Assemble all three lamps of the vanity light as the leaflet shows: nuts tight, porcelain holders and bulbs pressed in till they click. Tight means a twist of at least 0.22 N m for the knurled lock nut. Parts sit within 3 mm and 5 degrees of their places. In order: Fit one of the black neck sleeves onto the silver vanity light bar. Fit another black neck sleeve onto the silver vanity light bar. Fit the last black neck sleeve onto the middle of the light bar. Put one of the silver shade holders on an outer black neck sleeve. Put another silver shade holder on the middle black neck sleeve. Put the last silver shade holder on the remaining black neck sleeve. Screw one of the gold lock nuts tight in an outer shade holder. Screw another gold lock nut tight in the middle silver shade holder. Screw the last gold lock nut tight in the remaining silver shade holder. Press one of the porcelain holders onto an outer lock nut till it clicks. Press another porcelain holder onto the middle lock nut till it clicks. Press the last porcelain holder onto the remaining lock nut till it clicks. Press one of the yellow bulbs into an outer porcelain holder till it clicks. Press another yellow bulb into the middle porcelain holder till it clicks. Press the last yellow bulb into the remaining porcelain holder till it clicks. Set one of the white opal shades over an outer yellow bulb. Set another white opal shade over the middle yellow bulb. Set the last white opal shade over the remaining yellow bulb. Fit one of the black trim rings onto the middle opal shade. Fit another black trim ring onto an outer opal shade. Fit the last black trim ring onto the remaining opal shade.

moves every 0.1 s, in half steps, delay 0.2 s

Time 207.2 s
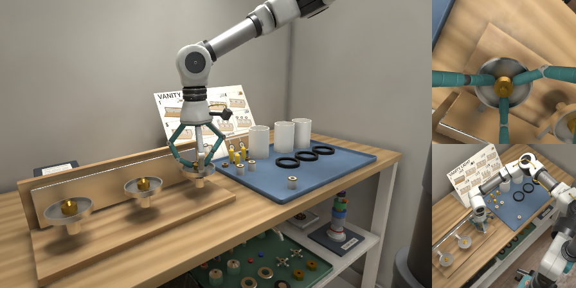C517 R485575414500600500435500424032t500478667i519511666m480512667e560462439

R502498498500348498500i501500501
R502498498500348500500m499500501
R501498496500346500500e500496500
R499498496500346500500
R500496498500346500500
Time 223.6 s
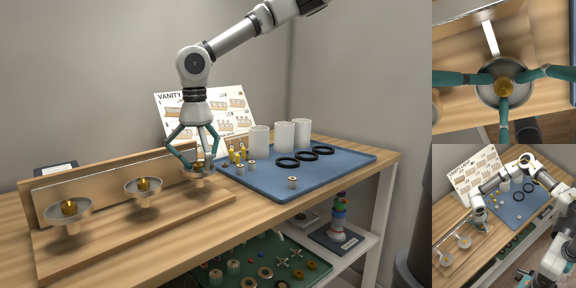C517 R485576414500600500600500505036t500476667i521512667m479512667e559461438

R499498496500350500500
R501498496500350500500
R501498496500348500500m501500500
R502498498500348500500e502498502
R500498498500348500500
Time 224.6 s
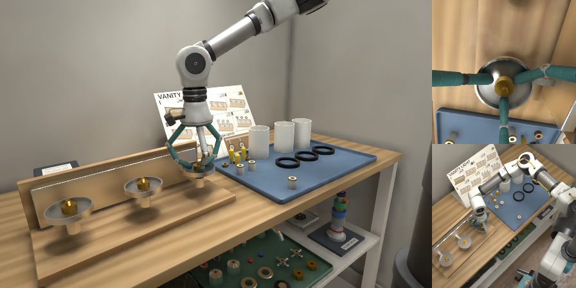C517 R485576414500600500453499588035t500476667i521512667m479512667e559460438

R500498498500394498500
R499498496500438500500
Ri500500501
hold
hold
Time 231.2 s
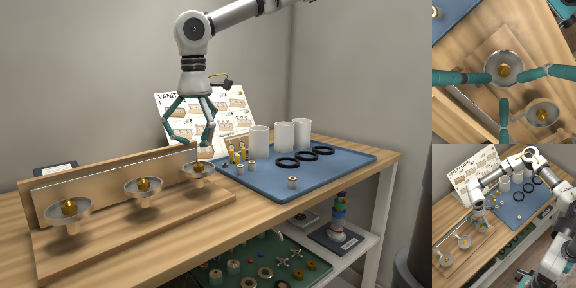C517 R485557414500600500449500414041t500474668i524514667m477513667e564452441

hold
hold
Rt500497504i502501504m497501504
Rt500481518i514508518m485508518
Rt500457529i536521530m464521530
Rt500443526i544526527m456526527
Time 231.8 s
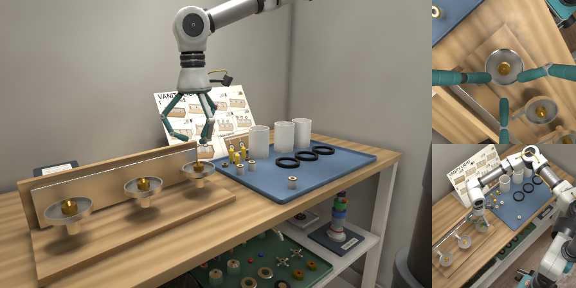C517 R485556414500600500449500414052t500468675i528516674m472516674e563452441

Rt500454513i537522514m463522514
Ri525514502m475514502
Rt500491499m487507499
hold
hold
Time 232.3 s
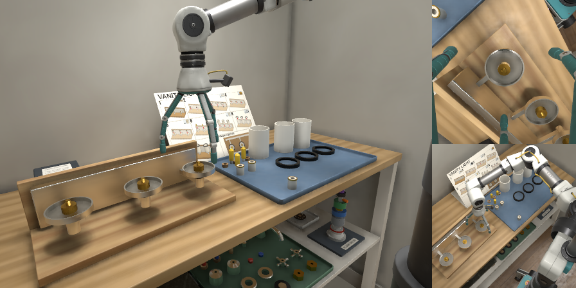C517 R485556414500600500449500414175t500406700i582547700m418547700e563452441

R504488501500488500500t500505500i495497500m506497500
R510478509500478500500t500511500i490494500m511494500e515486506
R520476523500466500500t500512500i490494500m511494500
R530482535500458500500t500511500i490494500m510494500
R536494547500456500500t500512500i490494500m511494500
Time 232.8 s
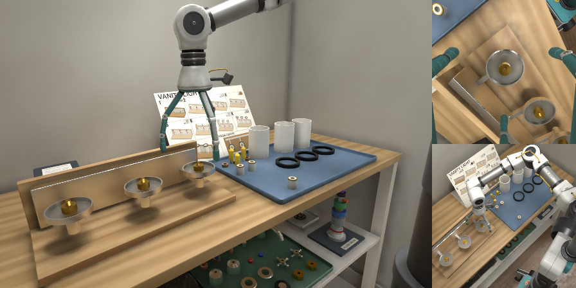C517 R486554415500600500456500410157t500415700i574542700m427542699e565450441

R541502552500456500500t500512500i490494500m511494500
R542510554500458500500t500511500i490495500m511494500
R544514555500460500500t500512500i490494500m511494500
R544516555500464500500t500512500i490494500m511494500
R544518555502464500500t500512500i490494500m511494500
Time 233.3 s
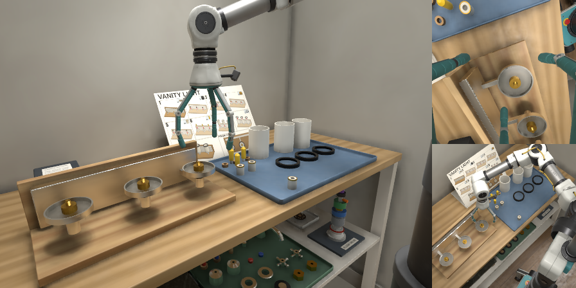C517 R493554425500600500484500401121t500433700i559534700m443533699e575450444

R542520554502466500500t500512500i490494500m510494500
R541524552502466500500t500512500i490494500m510493500
R541526552500466500500t500512500i490494500m510494500
R541528552500466500500t500512500i490494500m510494500
R541528552500466500500t500512500i489494500m510494500e537508504
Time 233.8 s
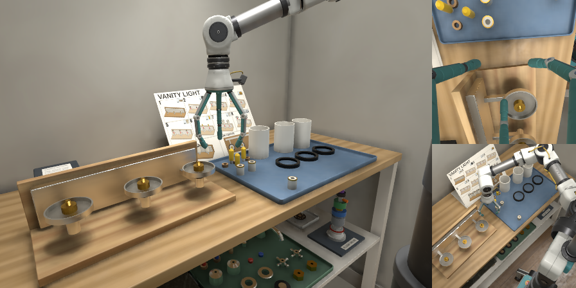C517 R502559436500600500507500400083t500453700i543524700m459523699e583452446

R541530550500466500500t500512500i489494500m510494500e533512503
R539532550502466500500t500512500i489494500m510494500
R539534548502466500500t500505500i490495500m504498500
R536538547502466500500t500505500i495497500m504498500
R536540545500464500500t500503499i497498499m503498499
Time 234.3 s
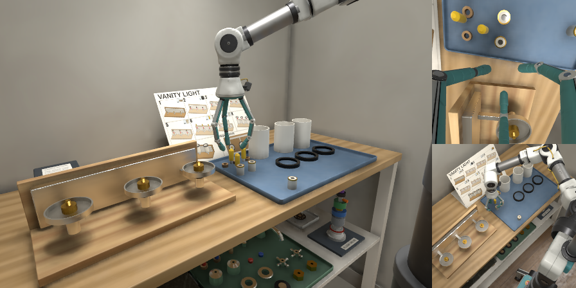C517 R509565446500600500530500404047t500471700i527515700m474515699e590455446

R533546539500462500500t500511498i490494497m513493497
R528550534500460500500t500502500i498499500m501499500
R520552523500466500500t500498501i501501501m499501501
R513546514502476500500
R505532505502486500500
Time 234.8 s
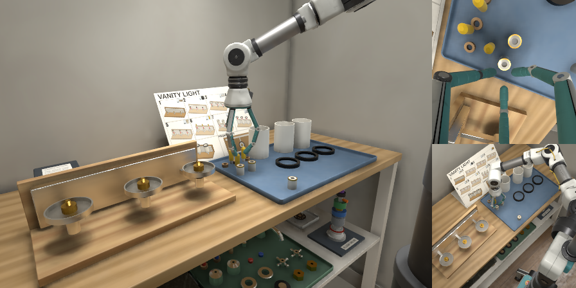C517 R515575454500600499552499415036t500476699i521512699m478512699e593459446

hold
hold
hold
hold
R499510496
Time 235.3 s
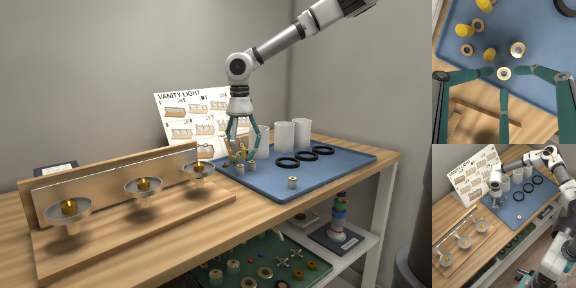C517 R516579455500600500557500418040t500473700i523513700m477513699e592461445

R499522496
R501538496
R501546496
R501544496
R500536498500500502500
R500522498
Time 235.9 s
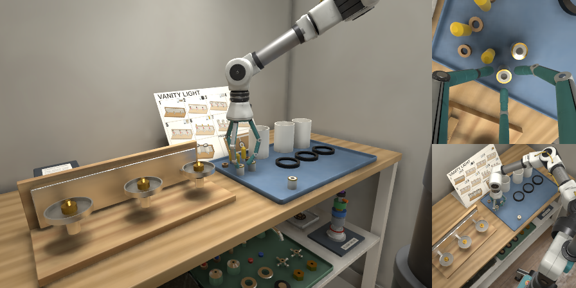C517 R516585455501600500557500418040t500473700i523513700m477513699e590465445

R500510498
hold
hold
hold
Rt500503500i498498500m502499500
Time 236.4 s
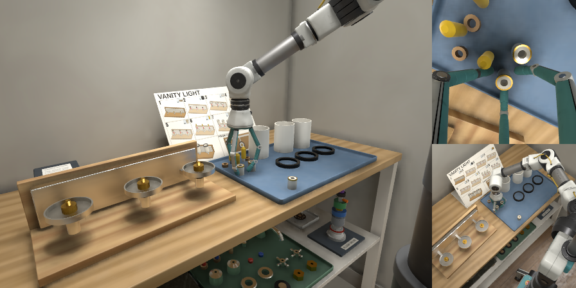C517 R516589455500600500557500418040t500473700i523513700m477513699e590467444

Rt500506500i496497500m504498500
Ri496497500
Rt500506500i495498500m504498500
Rt500505500i495498500m504498500
Rt500505500i495498500m504497500
Rt500506500i496497500m504497500
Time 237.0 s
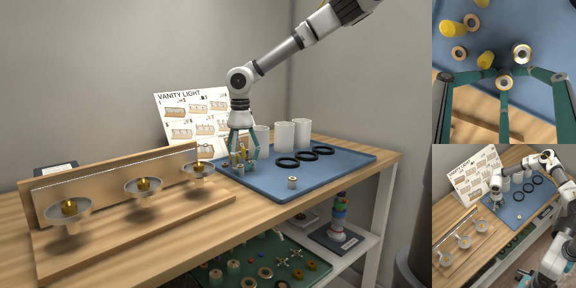C517 R516589455500600500557500418026t500482700i517510700m482511699e590467444

Rt500502499i498498499m501499499
Rt500507497i492495497m508495497
Rt500512495i485491494m514492494
R499494496t500515495i482489493m518490494
R499478496500498500500t500513496
R497454492500494500500m517489494e505476505
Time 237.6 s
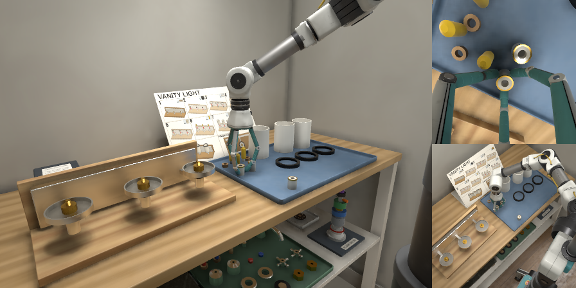C517 R516589455500600500557500418022t500484699i515509699m484510699e590467444

R487422484500486500500
R473398472500480500500i482490493
R455386453500474498500
R438388435500470498500
R424398422500468498500
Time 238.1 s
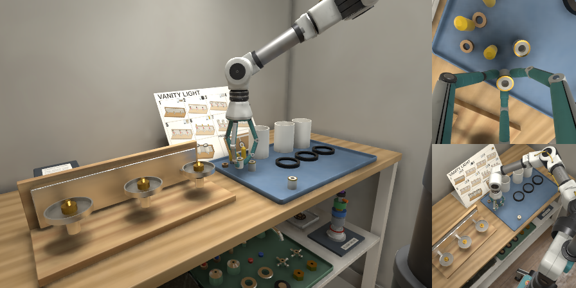C517 R514578453499600500563500422021t500485699i515509699m484510699e591460446

R412410411500468498500
R405424405500468500500e421472491
R402436399500468500500e408474485
R399446395500470500500
R397452394500470500500
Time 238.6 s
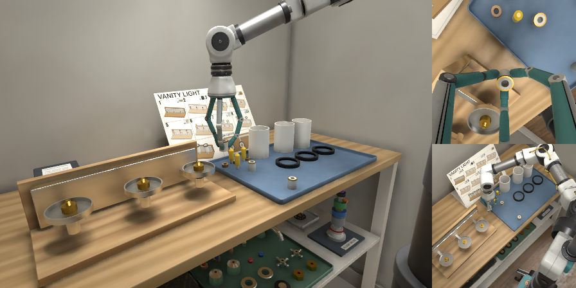C517 R498560438500600500578500437021t500485699i515509699m484510699e578453445

R395460394500470500500
R392468392500470500500
R392472392500470500500
R392478391500472500500
R392482391500472502500
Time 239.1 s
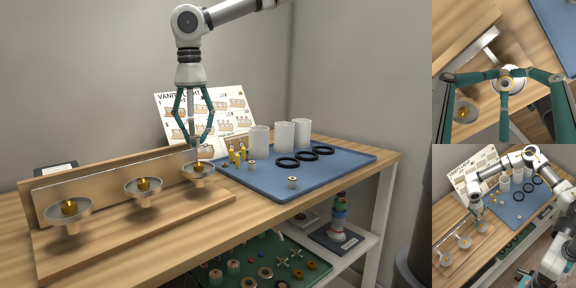C517 R478552419500600500589500454021t500485699i515509699m484510699e557451438

R392486391500472502500e391504433
R392488391500470502500i482491493m517489493
R392492391500470502500
R392496389500468502500
R392500389500468502500
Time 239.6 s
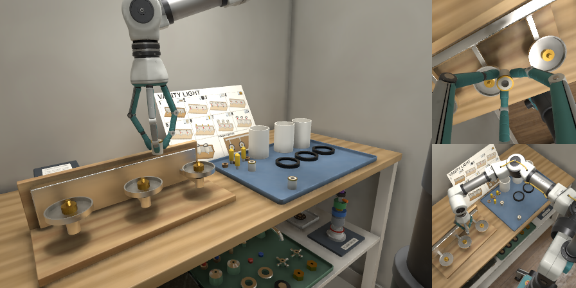C517 R457549399500600500596500472021t500485699i515509699m484510699e535452425

R392504389500468502500
R392508392500466502500
R399514397500464502500
R411518408500464502500
R428522425500466502500
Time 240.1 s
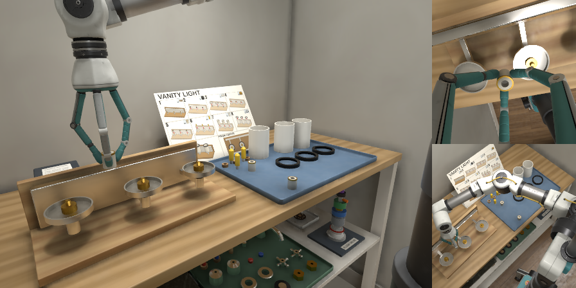C517 R436550378500600500600500493021t500485699i515509699m484510699e516457404

R448528444500468502500
R470534467500476502500
R485536482
R495528493
R499516496
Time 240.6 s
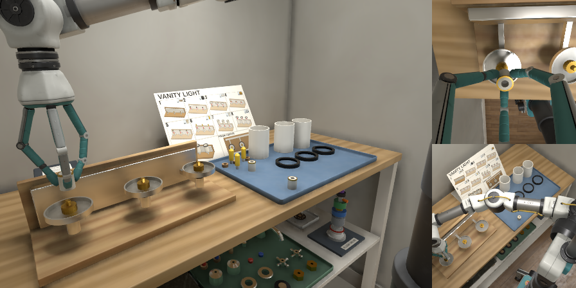C517 R424556366500600499599500514021t500485699i515509699m484510699e508463388

hold
hold
hold
hold
hold
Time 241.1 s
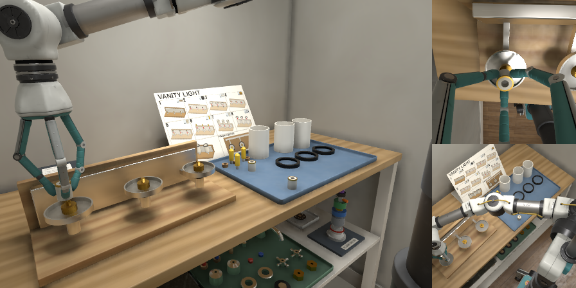C517 R423559366500600500599500516021t500485699i515509699m484510699e508465387

R504498499
hold
hold
R504498499
hold
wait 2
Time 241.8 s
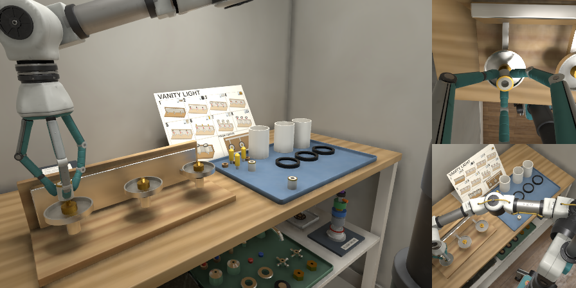C517 R424559366500600500599500516021t500485699i515509699m484510699e508464388

hold
R502500498t500512497m518490493
R500502500
R500510500
R502518498
R502516498
R502510498502500500500
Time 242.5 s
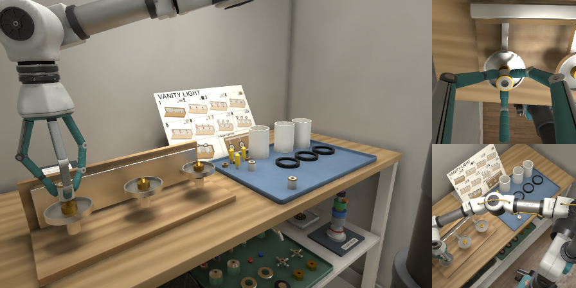C517 R424560366500600500599500516021t500484699i515509699m484510699e508465387

R502504498
hold
hold
R502504498t500520492i472484487m528484487
R502508498t500531486i460477478m541477477
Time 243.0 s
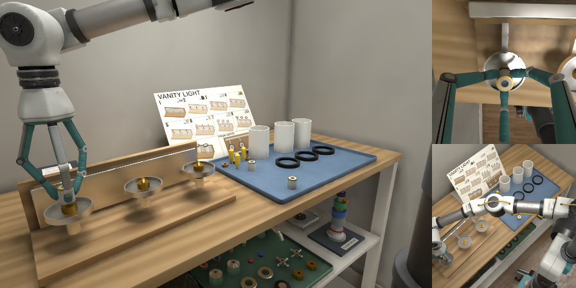C517 R424561366500600500599500516021t500484699i515509699m484510699e508466386

R502514498i459477477m541476477
R502522498m541475477
R502528498t500529488i458477477
R502532498
R502530498
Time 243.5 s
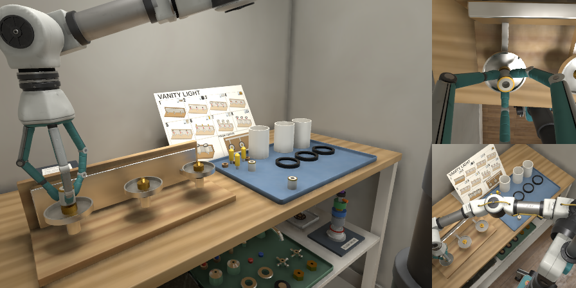C517 R423562366500600500599500516020t500486698i514509698m485511698e508467385

R502522498
R502512498t500532486i460477478m540476479
R502502498
R502494498
R502488498
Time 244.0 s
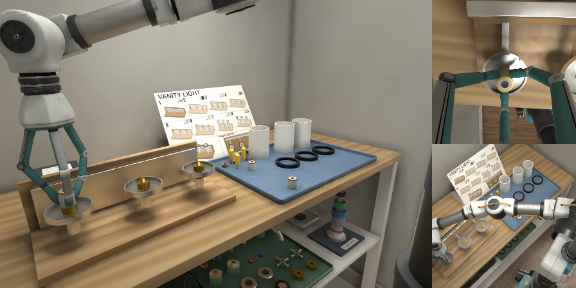C517 R423564366500600500599500516020t500486698i514508698m485510698e508468384

R504488497
hold
hold
hold
hold
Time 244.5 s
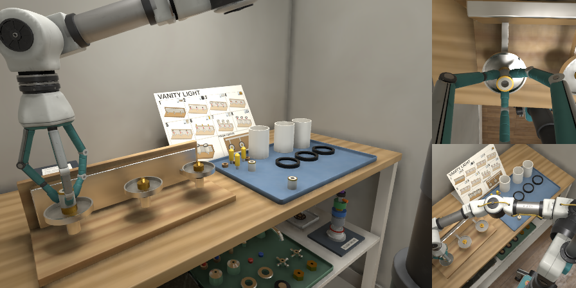C517 R423563366500600500599500516020t500486698i514509698m485510699e508467386

R502492498t500516494i479487491m521487491
Rt500499500i500500501m500499500
R502494498i501500500m499500500
R502496498t500499500i501501500m499501500
Rt500499500i501500499m499501500
R502494498t500498499i501501499m499501499
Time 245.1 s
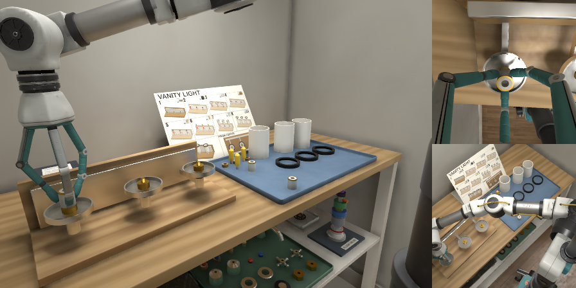C517 R423563366500600500599500516025t500484698i516510700m483512699e508467386

R504478497t500492501i506503500m494502500
R506458501t500492501
R518444513t500493501m496501500
R536442530m499500500
R562448556
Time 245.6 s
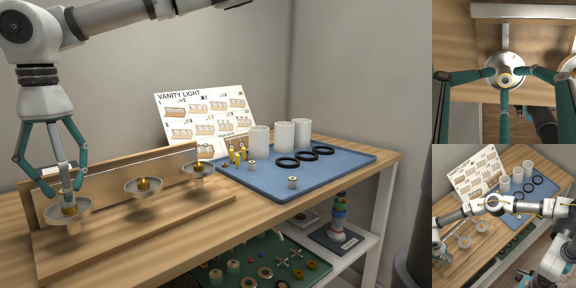C517 R424558366500600500599500516039t500475699i522513699m477514699e508464388

R586460579
R604474596
R613484603
R615492604
R615498602e603480606
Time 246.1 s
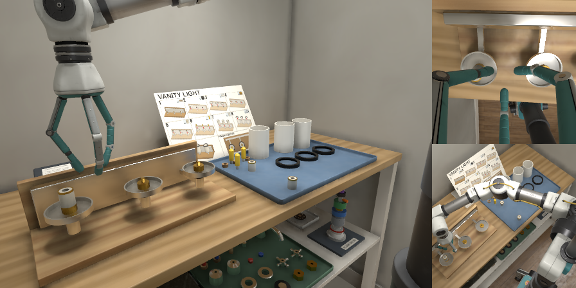C517 R439551381499600501599501516040t500474699i522513699m477514699e521456410

R615502602e601480594
R615508602
R615512602
R613512603
R613514603
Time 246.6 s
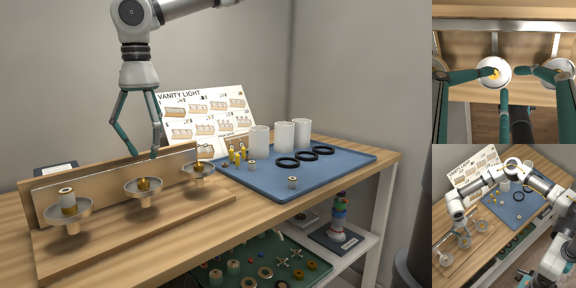C517 R461552401499600500599501516040t500474699i522513699m477514699e542452430

R613516603
R612520601
R612522601
R612524601
R613524603
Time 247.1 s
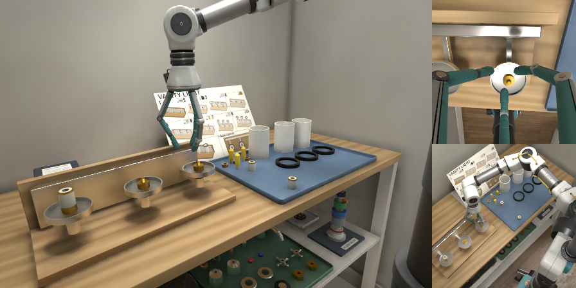C517 R482556422499600500599501516040t500474699i522513699m477514699e564453441

R612528601e612506524
R612530601e609504518
R610534599
R610538599
R608544597
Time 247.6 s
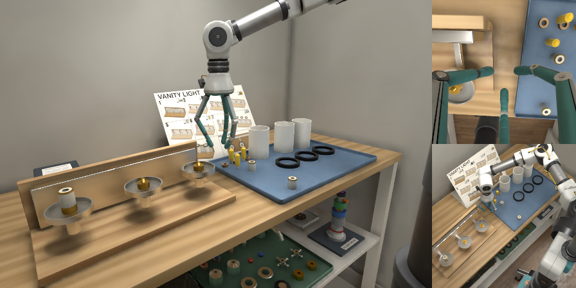C517 R504561442500600500599500516040t500474699i523513699m477514699e586453446

R605550594
R591556584
R576558568
R552558546
R531550525
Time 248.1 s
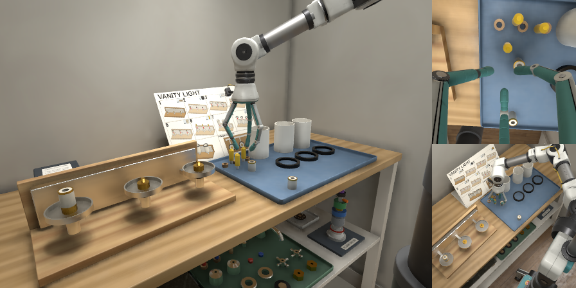C517 R523572459500600500599500516040t500474699i523513699m477514699e601458446

R514534510
R504518501
hold
hold
hold
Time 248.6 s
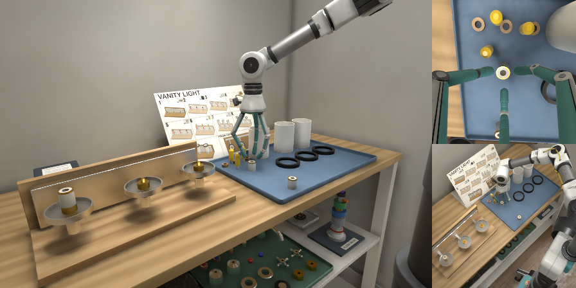C517 R527579463500600500599500516040t500474699i523513699m477514699e602461445

hold
hold
R499496496
R497496494
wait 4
R502510498
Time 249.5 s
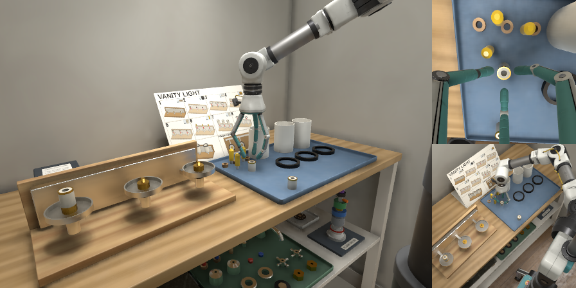C517 R526579463500600500599500516040t500474699i523513699m477514699e602461445

R502522498
R502540498
R501548496e479524497
R501546496
R499536496500500500500
R502524498
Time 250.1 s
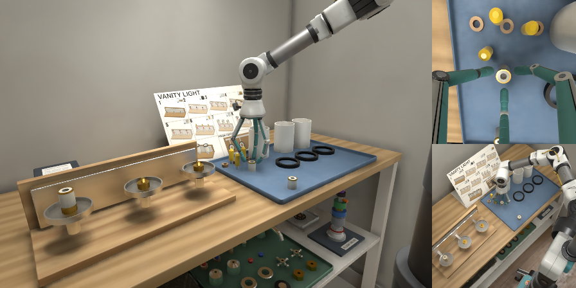C517 R527585463500600500599500516040t500474699i523513699m477514699e600464445

hold
hold
hold
hold
Rt500501500i498499500m501499500
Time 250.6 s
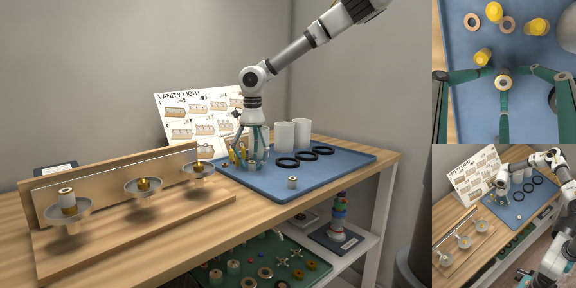C517 R527589463500600500599500516040t500474699i522513699m477514699e598466445

Rt500504500i496498500m503497500
hold
Rt500504500i496498500m503498500
Rt500504500i496498500m504498500
Ri496498500
Rt500504500i496498500m503498500
Rt500504500i496497500m503498500
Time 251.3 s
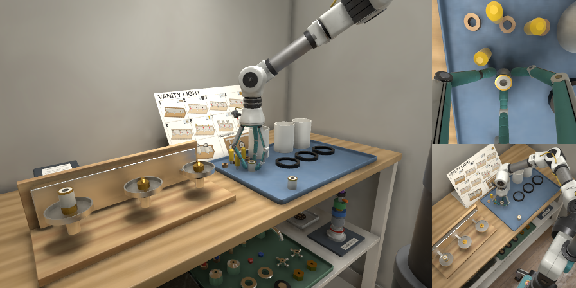C517 R527589463500600500599500516027t500480699i517510699m482510699e598466445

Rt500499500i501500500m504498500
Rt500502499i496497498m504498499
Rt500508498i489494496m510494497
Rt500510497i487493495m510494496
R499494496m510494496
R499478496i489493496m511494496
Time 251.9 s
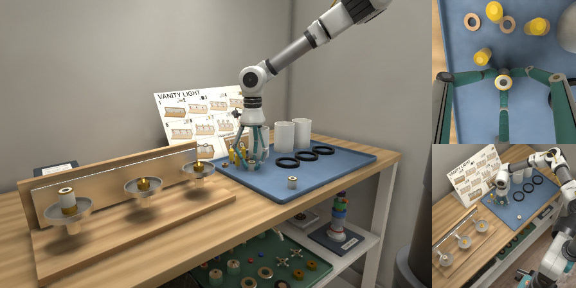C517 R527589463500600500599500516022t500482699i514509699m484509699e598466445

R497456492
R487424484
R475402470
R455392451
R438394433
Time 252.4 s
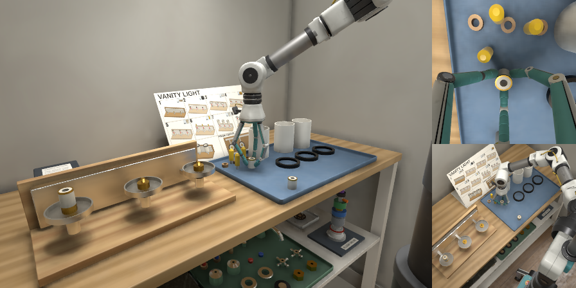C517 R526582462500600500599500516022t500482699i514509699m484509699e600462445

R421406420500498498500e452462504
R414418409e438466502
R409430404e427470500
R404440399500498500500
R401448397
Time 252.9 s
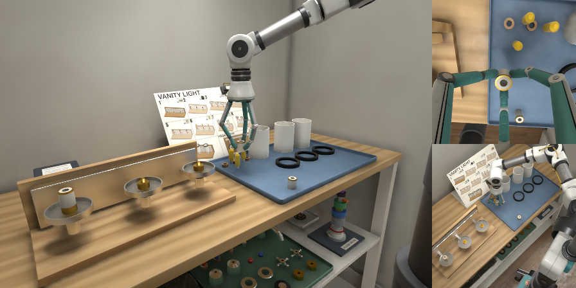C517 R513564449500600500599500517022t500482699i514509699m484509699e592454446

R399454395500498500500
R399462393
R398468391m511493496
R396472392
R396476392e390496464
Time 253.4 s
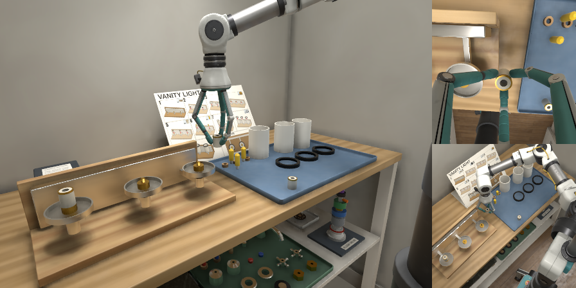C517 R494555430500600500598500518022t500482699i514509699m484509699e573451444

R396482392500498500500e387498456
R396484390e388500450
R398492390500498502500e391508445
R398496391e392514439
R406502398500498502500e402516438
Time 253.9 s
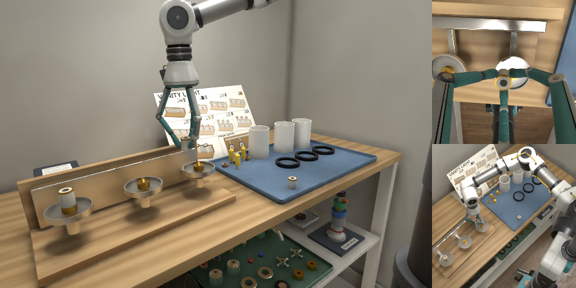C517 R474552410501600500598499518022t500482699i514509699m484509699e551451435

R414506409
R433516426
R450524446
R470532467
R485534482
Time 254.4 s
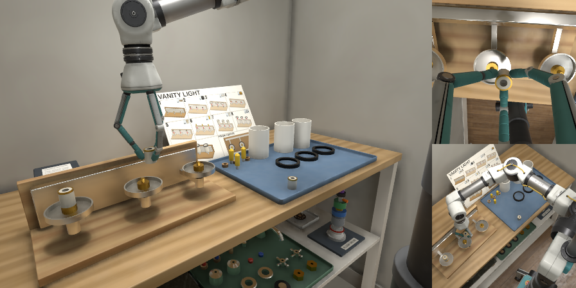C517 R457553392501600500598499519022t500482699i514509699m484509699e534454424

R495526493
R499516496
hold
hold
hold
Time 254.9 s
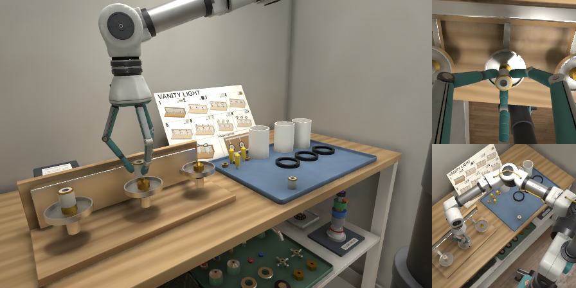C517 R454559390500600500598500519022t500482699i514509699m484509699e532458422

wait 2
R504498499
R506500501i490493497m511492495
R506502501
R504506499
R502512498
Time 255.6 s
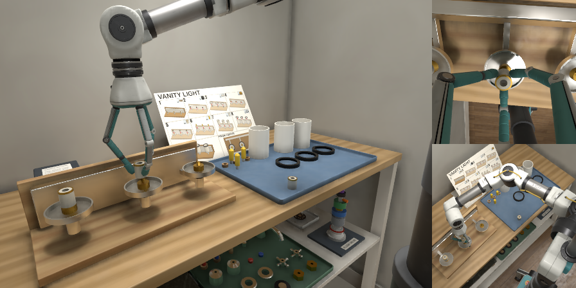C517 R454559390500600500598500519022t500482699i514509699m485509699e532458422

R501516496
hold
R501508496
Rt500510497i488493495m512492495
Rt500511497i486492495m514492495
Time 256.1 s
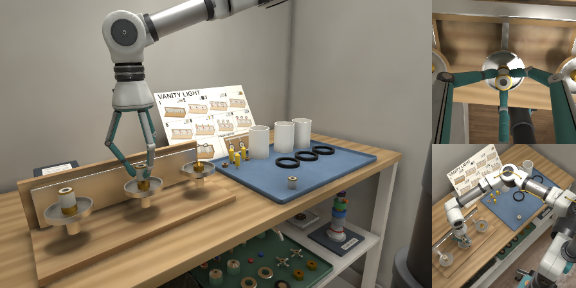C517 R455561390500600500598500519022t500482699i514508699m485508698e532459422

Rt500513496i484491494m515491494
hold
Rt500516495i480489492m519488492
R502504498t500526490i467481484m532480484
R502506498t500532487i461477479m538477479
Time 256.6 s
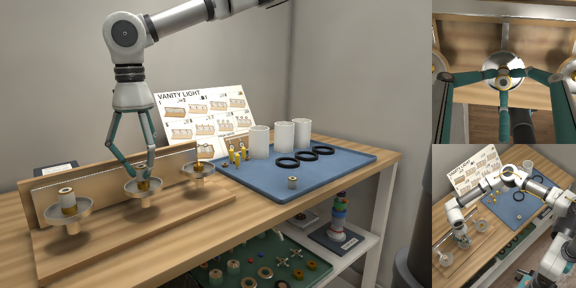C517 R455561390500600500598500519021t500482698i514508699m485508698e532459422

R502514498i461477479
R501522496t500531487m539476479
R501528496
R501532496
R504530497
